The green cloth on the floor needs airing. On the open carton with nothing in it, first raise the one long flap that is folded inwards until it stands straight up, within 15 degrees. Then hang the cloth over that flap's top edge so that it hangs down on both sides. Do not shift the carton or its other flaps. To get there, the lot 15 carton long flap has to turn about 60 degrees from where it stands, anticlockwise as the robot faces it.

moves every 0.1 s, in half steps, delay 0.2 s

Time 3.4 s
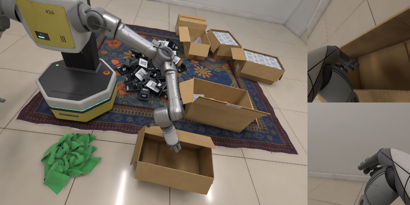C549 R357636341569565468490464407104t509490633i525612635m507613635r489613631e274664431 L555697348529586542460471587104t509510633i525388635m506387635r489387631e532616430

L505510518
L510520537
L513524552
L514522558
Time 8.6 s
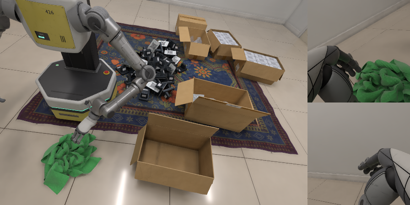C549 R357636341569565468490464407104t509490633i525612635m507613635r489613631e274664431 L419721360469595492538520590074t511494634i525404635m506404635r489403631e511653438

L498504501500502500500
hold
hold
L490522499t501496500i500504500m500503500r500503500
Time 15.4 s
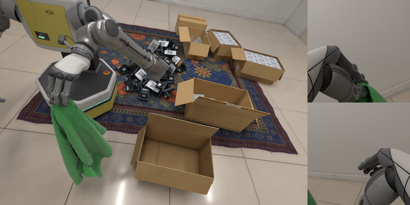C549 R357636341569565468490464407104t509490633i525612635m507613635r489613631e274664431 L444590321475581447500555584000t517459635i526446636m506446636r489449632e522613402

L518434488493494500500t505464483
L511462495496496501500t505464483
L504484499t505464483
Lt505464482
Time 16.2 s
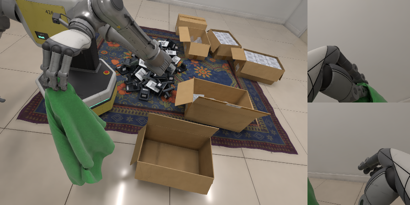C549 R357636341569565468490464407104t509490633i525612635m507613635r489613631e274664431 L450571317479578441495559580000t517459635i526446636m506446636r489449632e522601397

Lt505464483
L498502504t505464482
Lt505464482
Lt505464483
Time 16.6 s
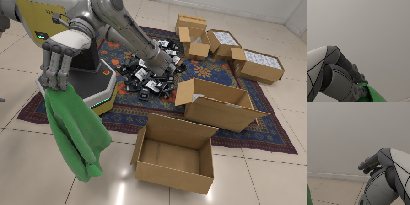C549 R357636341569565468490464407104t509490633i525612635m507613635r489613631e274664431 L450571318479578441495560580000t517459635i526446636m506446636r489449632e522601397

Lt505464483
Lt505464483
Lt505464483
Lt505464482
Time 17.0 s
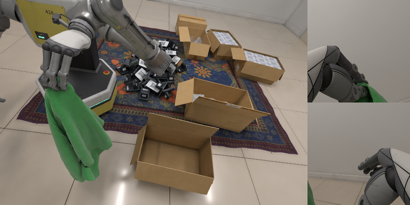C549 R357636341569565468490464407104t509490633i525612635m507613635r489613631e274664431 L449572318479578441495560580000t517459635i526446636m506446636r489449632e522601397

Lt505464482
Lt505464483
Lt505464483
Lt505464483
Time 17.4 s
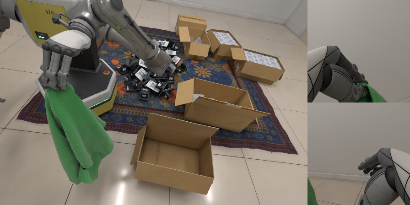C549 R357636341569565468490464407104t509490633i525612635m507613635r489613631e274664431 L449572318479578441495560580000t517459635i526446636m506446636r489449632e522601397

Lt505464483
Lt505464483
Lt505464482
Lt505464482
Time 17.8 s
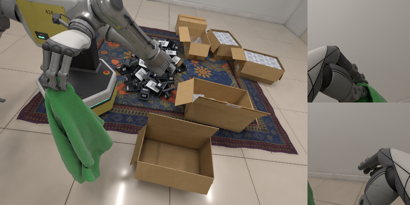C549 R357636341569565468490464407104t509490633i525612635m507613635r489613631e274664431 L449572318479578441495560580000t517459635i526446636m506446636r489449632e522601397

Lt505464483
Lt505464483
Lt505464483
Lt505464482
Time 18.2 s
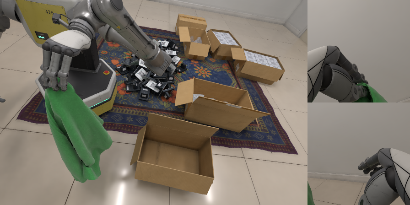C549 R357636341569565468490464407104t509490633i525612635m507613635r489613631e274664431 L449572318479578441495560580000t517459635i526446636m506446636r489449632e522601397

Lt505464482
Lt505464483
Lt505464483
Lt505464483
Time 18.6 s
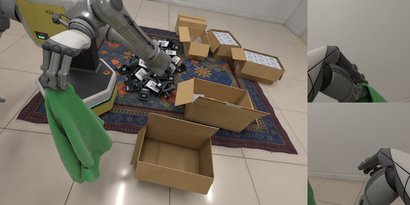C549 R357636341569565468490464407104t509490633i525612635m507613635r489613631e274664431 L449572318479578441495560580000t517459635i526446636m506446636r489449632e522601397

Lt505464482
Lt505464482
Lt505464483
Lt505464483
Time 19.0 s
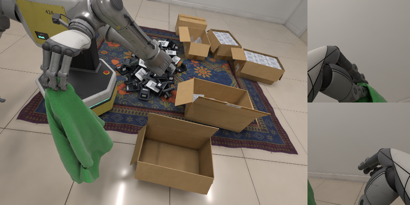C549 R357636341569565468490464407104t509490633i525612635m507613635r489613631e274664431 L449572318479578441495560580000t517459635i526446636m506446636r489449632e522601397

Lt505464483
Lt505464482
Lt505464482
Lt505464483
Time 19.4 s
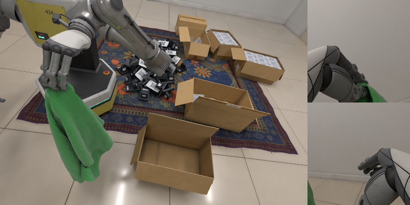C549 R357636341569565468490464407104t509490633i525612635m507613635r489613631e274664431 L449572318479578441495560580000t517459635i526446636m506446636r489449632e522601397

Lt505464483
Lt505464483
Lt505464482
Lt505464482
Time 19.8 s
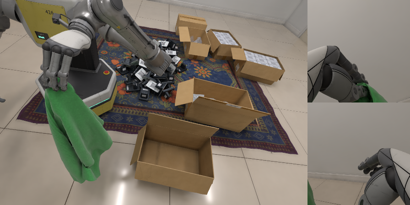C549 R357636341569565468490464407104t509490633i525612635m507613635r489613631e274664431 L449572318479578441495560580000t517459635i526446636m506446636r489449632e522601397

Lt505464483
Lt505464483
Lt505464483
Lt505464482
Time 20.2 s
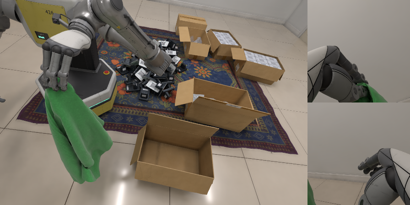C549 R357636341569565468490464407104t509490633i525612635m507613635r489613631e274664431 L449572318479578441495560580000t517459635i526446636m506446636r489449632e522601397

Lt505464482
Lt505464483
Lt505464483
Lt505464483
Lt505464482
Lt505464482
Lt505464483
Lt505464483
Lt505464483
L516496509499498498500t505464482
L537492519499492498500t505464482
L564486532496486498500t505464483e528494546
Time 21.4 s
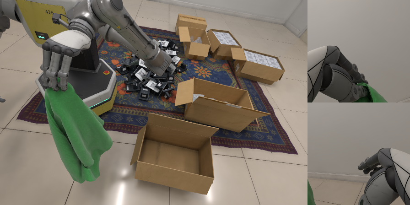C549 R357636341569565468490464407104t509490633i525612635m507613635r489613631e274664431 L449572318479578441495560580000t517459635i526446636m506446636r489449632e522601397

L587482543496480498500t505464483e535492563
L601480550496476498500t505464483e539490577
L608478553497474495500t505464483e535492578
L611480551497474495500t505464483e527504573
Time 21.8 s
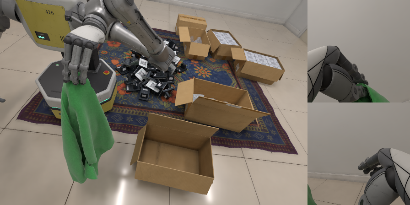C549 R357636341569565468490464407104t509490633i525612635m507613635r489613631e274664431 L463569324485577438488561578000t517459635i526446636m506446636r489449632e528600408

L611480551497474495500t505464483e519512564
L613480547497474495500t505464482e513518556
L614484542498476497500t505464482e508520548
L617488535501476497500t505464483e506524537
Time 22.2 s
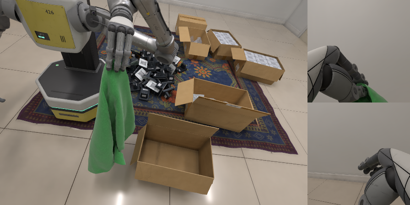C549 R357636341569565468490464407104t509490633i525612635m507613635r489613631e274664431 L487564334499575434476564573000t517459635i526446636m506446636r489449632e534602424

L619492527502476499500t505464483
L618496518503478501500t505464483
L619498512504478502500t505464483
L619504505505480504500t505464483e501508516
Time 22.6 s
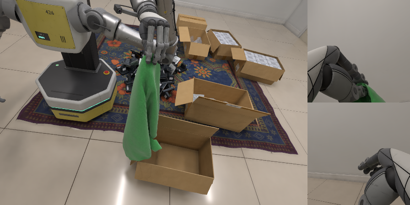C549 R357636341569565468490464407104t509490633i525612635m507613635r489613631e274664431 L512561342510574434465565568000t517459635i526446636m506446636r489449632e535609433

L617506499503482505500t505464482e499504506
L618508496503482505500t505464482e502498506
L616510497506482506500t505464483e509480525
L606530504506482506500t505464483e509484535
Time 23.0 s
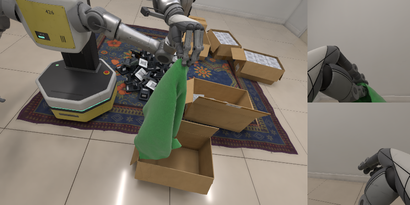C549 R357636341569565468490464407104t509490633i525612635m507613635r489613631e274664431 L538562343516577438454561564000t517459635i526446636m506446636r489449632e535611437

L588556513507484507500t505464483e504504538
L558582522509488506500t505464482e500520550
L526594528509492506500t505464482e494536552
L509598539509492506500t505464483e487552549
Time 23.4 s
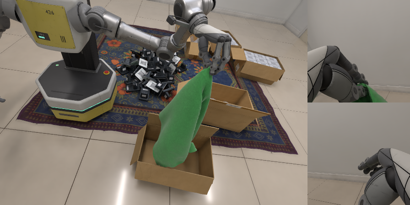C549 R357636341569565468490464407104t509490633i525612635m507613635r489613631e274664431 L561569344519581444444555561000t517459635i526445636m506446636r489449632e536609443

L507594550510492508500t505464483e483558550
L511576570507490507500t505464483e481552554
L513556588506486506500t505464482e486526579
L515534598504484507500t505464482e488508590
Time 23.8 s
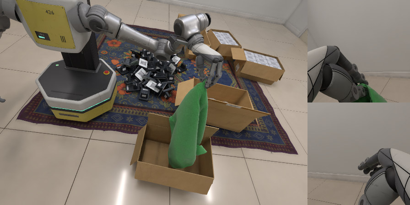C549 R357636341569565468490465407104t509490633i525612635m507613635r489613631e274664431 L565589353518585451437549561000t517459635i526445636m506446636r489449632e534620455

L517518604503482505500t505464482e485508578
L519516605503482505500t505464483e480516567
L519520605503482505500t505464483e476520562
L517526604504482507500t505464483e472524562
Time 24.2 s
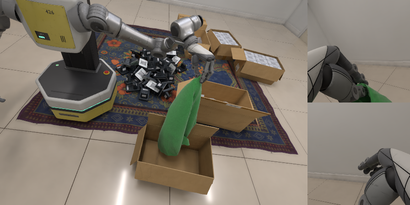C549 R357636341569565468490464407104t509490633i525612635m507613635r489613631e274664431 L568598373520587455429545554000t517459635i526445636m506446636r489449632e529626472

L516534603503480508500t505464482e466526561
L514546597503482508500t505464482e460530558
L512556590503484508500t505464482e456532556
L511568584504484509500t505464483e452516573
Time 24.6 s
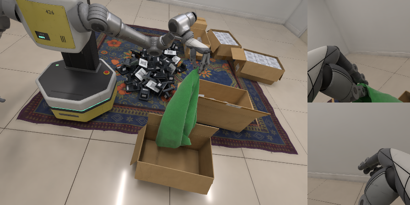C549 R357636341569565468490464407104t509490633i525612635m507613635r489613631e274664431 L572604396522588459420541544000t517459635i526445636m506446636r489449632e522632486

L508576577506486508500t505464483e450510577
L506586566504488507500t505465482
L504594553504490507500t505465482e444520557
L503600541505490504500t505465483e445514551
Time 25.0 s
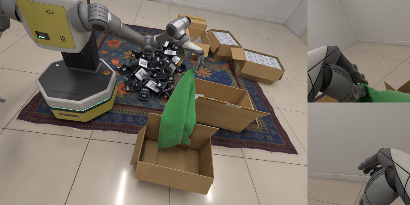C549 R357636341569565468490464407104t509490633i525612635m507613635r489613631e274664431 L575618414521591463413535536000t517459635i526445636m506446636r489449632e511638501

L501602533504492502500t505465483e445528532
L498606523504496502500t505465483e447532521
L498608516504498502500t505465483e457514526
L497606509502498503500t505465483
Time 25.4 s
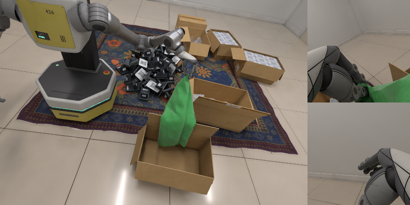C549 R357636341569565468490464407104t509490633i525612635m507613635r489613631e274664431 L575639423521592468410531530000t517459635i526445636m506446636r489449632e498643510

L497604502t505465483e467520508
L496602491503502501500t505465483e481510508
L496598486503504501500t505465483
L494594477501504502500t505465483
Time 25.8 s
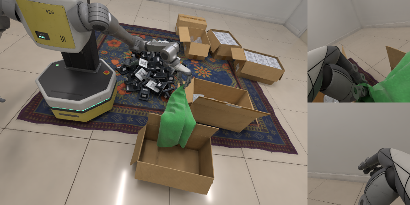C549 R357636341569565468490464407104t509490633i525612635m507613635r489613631e274664431 L575663425519593470409529530000t517459635i526445636m506446636r489449632e489648513

L495590467500506500500t505465483e503510486
L496582462500508500500t505465483e514500486
L496574455500510500500t505465483e515508476
L496566447500512500500t505465483e526504471
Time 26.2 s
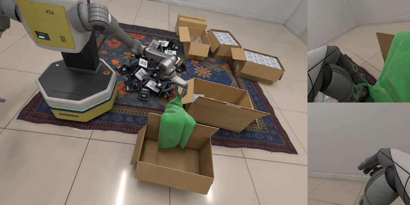C549 R357636341569565468490464407104t509490633i525612635m507613635r489613631e274664431 L574683420518594470410528533000t517459635i526445636m506446636r489449632e488651512

L497558442500512500500t505465483e537494473
L497548449500510500500t505465483
L498536458500508500500t505465483
L499520474500506500500t505465483
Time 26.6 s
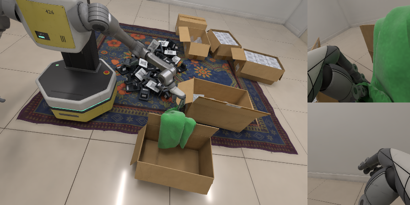C549 R357636341569565468490464407104t509490633i525612635m507613635r489613631e274664431 L573698409515594469413527541000t517459635i526445636m506446636r489449632e494651506

L499508488t505465483
Lt505465483
Lt505465483
L498498501t505465483
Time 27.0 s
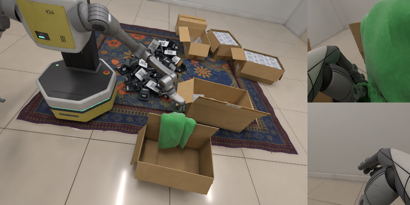C549 R357636341569565468490464407104t509490633i525612635m507613635r489613631e274664431 L573704403513594469415527545000t517459635i526445636m506446636r489449632e497652501

L498498501499500498500t505465483
Lt505465483
Lt505465483
Lt504467484i494518492m500511494r499499500
Lt501485494i498502499m501496499r499491501
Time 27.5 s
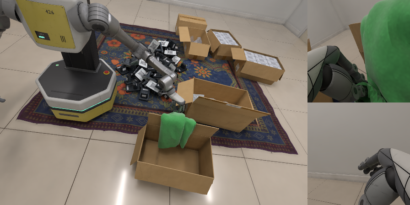C549 R357636341569565468490464407104t509490633i525612635m507613635r489613631e274664431 L573703403514594469415528545000t517459635i526445636m506446636r489449632e496652502

Lt497515500i500478502m501472502r500471502
Lt495532500i499465500m499461501r500460500
Lt494537500m499471499r501471498
Lt497521499i498481498m499486497r500487498
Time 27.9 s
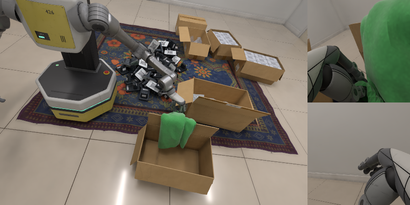C549 R357636341569565468490464407104t509490633i525612635m507613635r489613631e274664431 L573703403514594469415528545016t516463634i526434637m507429638r488429634e496652502

Li499492499r500495499
hold
hold
hold
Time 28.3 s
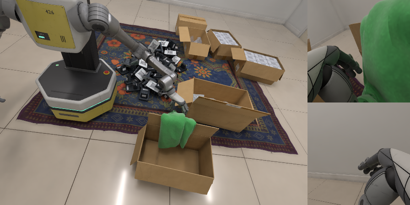C549 R357636341569565468490464407104t509490633i525612635m507613635r489613631e274664431 L573703403514594469415528545069t512492634i525407636m506407635r489407632e496652502

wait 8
L498496504
L496482515
L491468526
L488458532
L486452536
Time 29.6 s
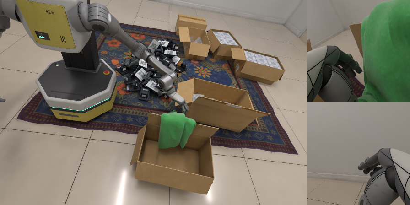C549 R357636341569565468490464407104t509490633i525612635m507613635r489613631e274664431 L573702404514594469415528545069t512492634i525407636m506407635r489406631e496651503

L481446537
L475436534e487472542
L464422529e486472543
L456410524e489466541
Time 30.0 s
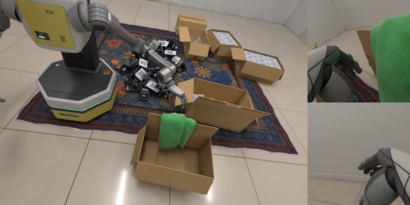C549 R357636341569565468490464407104t509490633i525612635m507613635r489613631e274664431 L569691411514594469415528544069t512492634i525407636m506407635r489406631e494645512

L451404521e492462539
L451404516e496460537
L452412515e498462530
L458422513e502464525
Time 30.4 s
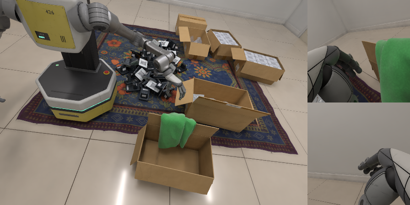C549 R357636341569565468490464407104t509490633i525612635m507613635r489613631e274664431 L560673417515594469415528544069t512492634i525407636m506406635r489406631e491639521

L469442511e505470518
L480462506e505478511
L491482504
hold
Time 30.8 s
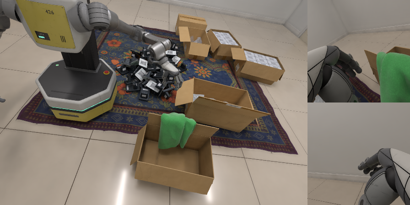C549 R357636341569565468490464407104t509490633i525612635m507613635r489613631e274664431 L552656420515594469415528544069t512492634i525407636m506406635r489406631e490632526

hold
hold
hold
hold
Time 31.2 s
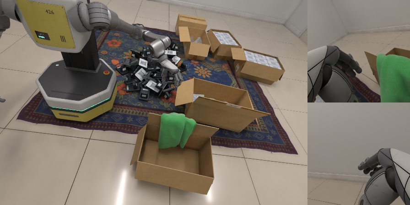C549 R357636341569565468490464407104t509490633i525612635m507613635r489613631e274664431 L550654420514594469415528545069t512492634i525407636m506406635r489406631e490631527

hold
hold
hold
hold
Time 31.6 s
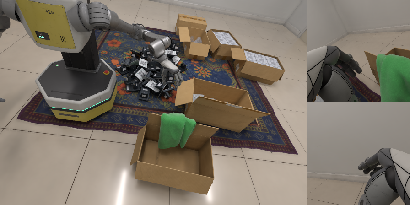C549 R357636341569565468490464407104t509490633i525612635m507613635r489613631e274664431 L551654420514594469415528545069t512492634i525407636m506406635r489406631e490631527

hold
hold
hold
hold
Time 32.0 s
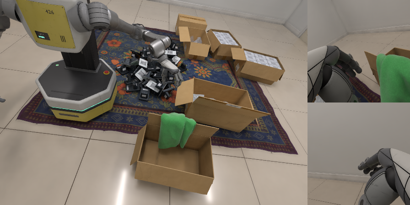C549 R357636341569565468490464407104t509490633i525612635m507613635r489613631e274664431 L551654420514594469415528545069t512492634i525407636m506406635r489406631e490631527

hold
hold
hold
hold
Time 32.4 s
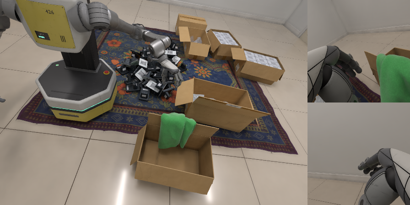C549 R357636341569565468490464407104t509490633i525612635m507613635r489613631e274664431 L551654420514594469415528545069t512492634i525407636m506406635r489406631e490631527

done
